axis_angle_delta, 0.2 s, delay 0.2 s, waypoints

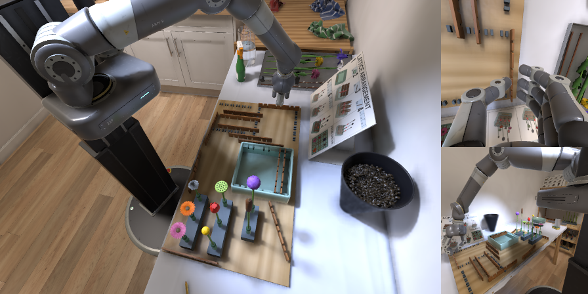R 361 635 91, -10 23 -97, -38 89 25, 12, tips 0 -18 176, 30 17 178, 0 17 178, -30 16 178. Base. Camera 682 -148 835, -42 42 -80, 79 60 -10

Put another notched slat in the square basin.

position: -0.3 0.5 -1.9; rotation: 1.00 -0.09 0.00 0.6; gripper: 1.2; thumb: 0.0 0.0 0.0; index: 0.0 0.0 0.0; middle: 0.0 0.0 0.0; ring: 0.0 0.0 0.0
base: 0.0 0.0 0.0
